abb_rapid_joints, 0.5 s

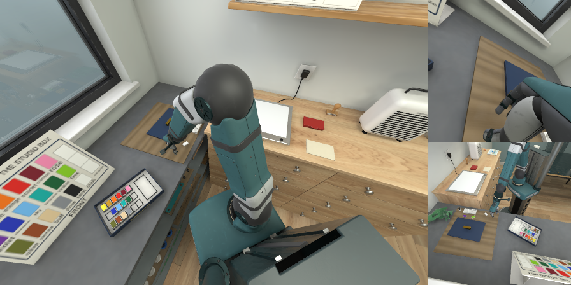R joints -23 18 129 0 5, 477 194 65, -10 1 -100, 94 33 -9, 18, tips 15 24 124, 15 70 125, 6 43 74. Torso joints 568. Base. Camera 8 146 710, 54 -22 -81, -37 -93 0
MoveAbsJ [-22.7,18.3,129.4,0.2,4.5], vmax, fine, tool0;
g_MoveTo 18.2;
Set_thumb [15.2,23.5,124.2];
Set_index [15.1,70.1,125.4];
Set_middle [6.4,43.3,74.0];
Set_torso [567.7];
Set_base [0.0,0.0,0.0];

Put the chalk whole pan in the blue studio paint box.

MoveAbsJ [-11.9,21.5,127.4,-2.2,-7.4], vmax, fine, tool0;
g_MoveTo 18.0;
Set_thumb [15.1,23.7,124.2];
Set_index [15.6,69.6,125.5];
Set_middle [6.3,43.4,74.2];
